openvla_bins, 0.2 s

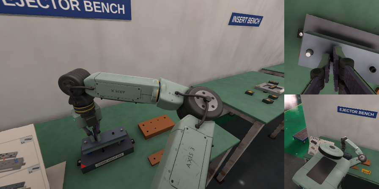R -196 176 444, 0 87 49, 75 -33 58, 4. Base. Camera 496, 0 -87 -49

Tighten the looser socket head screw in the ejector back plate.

128 128 128 128 155 143 0 128 128 128
